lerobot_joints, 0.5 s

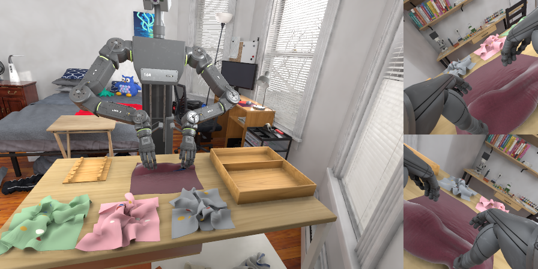R joints 37 32 -76 101 6 -60 83, 486 -44 46, 7 21 -98, 100 0 7, 70, tips 13 -2 104, 18 80 106, 3 80 106, -11 81 102, -23 81 90. L joints 37 38 -76 103 7 -57 83, 485 79 45, 7 -20 -98, -100 0 -7, 70, tips 13 2 104, 18 -81 105, 3 -81 105, -11 -81 102, -23 -81 89. Torso joints 822. Base. Camera 1273 -71 499, -89 26 -37, 25 96 8
{"right_j1.pos": 37.3, "right_j2.pos": 31.8, "right_j3.pos": -76.0, "right_j4.pos": 101.2, "right_j5.pos": 5.5, "right_j6.pos": -59.9, "right_j7.pos": 83.5, "right_grip.pos": 86, "right_thumb_x.pos": 12.7, "right_thumb_y.pos": -1.9, "right_thumb_z.pos": 104.4, "right_index_x.pos": 17.9, "right_index_y.pos": 80.1, "right_index_z.pos": 105.6, "right_middle_x.pos": 3.5, "right_middle_y.pos": 80.4, "right_middle_z.pos": 105.5, "right_ring_x.pos": -10.5, "right_ring_y.pos": 80.8, "right_ring_z.pos": 102.2, "right_little_x.pos": -22.7, "right_little_y.pos": 80.6, "right_little_z.pos": 89.5, "left_j1.pos": 37.2, "left_j2.pos": 37.5, "left_j3.pos": -76.0, "left_j4.pos": 103.4, "left_j5.pos": 6.9, "left_j6.pos": -56.6, "left_j7.pos": 82.8, "left_grip.pos": 87, "left_thumb_x.pos": 12.5, "left_thumb_y.pos": 2.3, "left_thumb_z.pos": 104.4, "left_index_x.pos": 17.6, "left_index_y.pos": -80.6, "left_index_z.pos": 105.2, "left_middle_x.pos": 3.3, "left_middle_y.pos": -80.5, "left_middle_z.pos": 105.3, "left_ring_x.pos": -10.5, "left_ring_y.pos": -80.7, "left_ring_z.pos": 102.3, "left_little_x.pos": -23.4, "left_little_y.pos": -81.2, "left_little_z.pos": 89.3, "t1.pos": 821.7, "forward.pos": 0.0, "left.pos": 0.0, "turn_left.pos": 0.0}

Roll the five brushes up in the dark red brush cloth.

{"right_j1.pos": 40.8, "right_j2.pos": 32.9, "right_j3.pos": -75.5, "right_j4.pos": 103.8, "right_j5.pos": 10.5, "right_j6.pos": -65.0, "right_j7.pos": 80.0, "right_grip.pos": 86, "right_thumb_x.pos": 12.8, "right_thumb_y.pos": -1.8, "right_thumb_z.pos": 104.4, "right_index_x.pos": 17.9, "right_index_y.pos": 80.3, "right_index_z.pos": 105.5, "right_middle_x.pos": 3.5, "right_middle_y.pos": 80.6, "right_middle_z.pos": 105.5, "right_ring_x.pos": -10.5, "right_ring_y.pos": 81.0, "right_ring_z.pos": 102.2, "right_little_x.pos": -22.9, "right_little_y.pos": 81.7, "right_little_z.pos": 89.4, "left_j1.pos": 40.8, "left_j2.pos": 37.6, "left_j3.pos": -75.4, "left_j4.pos": 105.6, "left_j5.pos": 12.0, "left_j6.pos": -62.0, "left_j7.pos": 79.0, "left_grip.pos": 87, "left_thumb_x.pos": 12.7, "left_thumb_y.pos": 2.4, "left_thumb_z.pos": 104.4, "left_index_x.pos": 17.6, "left_index_y.pos": -80.8, "left_index_z.pos": 105.1, "left_middle_x.pos": 3.4, "left_middle_y.pos": -81.1, "left_middle_z.pos": 105.2, "left_ring_x.pos": -10.5, "left_ring_y.pos": -80.9, "left_ring_z.pos": 102.3, "left_little_x.pos": -23.2, "left_little_y.pos": -80.9, "left_little_z.pos": 89.5, "t1.pos": 821.7, "forward.pos": -0.1, "left.pos": 0.0, "turn_left.pos": 0.0}
